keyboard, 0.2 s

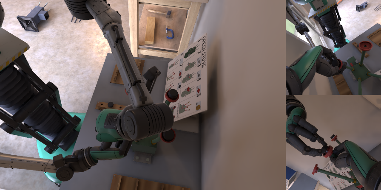R -39 537 195, 47 -18 86, 87 -8 -49, 0, tips 17 47 121, 23 53 125, 7 44 122, -10 43 56, -22 42 51. L -51 482 171, 16 98 11, 96 -13 -25, 22, tips 15 -28 124, 25 -65 125, 5 -65 125, -10 -43 56, -22 -42 51. Base. Camera 883, 2 87 49, 100 -2 0

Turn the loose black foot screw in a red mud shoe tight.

R> middle 0 0 1 L> d1 r1 k2 q12 l2 z2 thumb 0 2 0 index 0 -2 0 middle 0 -2 0
